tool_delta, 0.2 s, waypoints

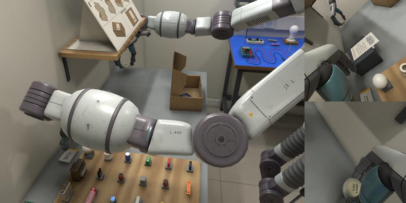R -160 617 1349, 0 100 0, -92 0 -40, 48, tips 22 22 154, 30 92 155, 6 90 154. L -281 563 656, -16 99 6, -15 3 -99, 84, tips 21 -6 153, 30 -110 155, 6 -110 154. Base. Camera 1467, -1 55 84, 100 1 0

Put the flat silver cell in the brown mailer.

R500500499500500500485t501510499i500493499m500496499 L488505531499501501501t500500500i501500500m500500500 B500500500
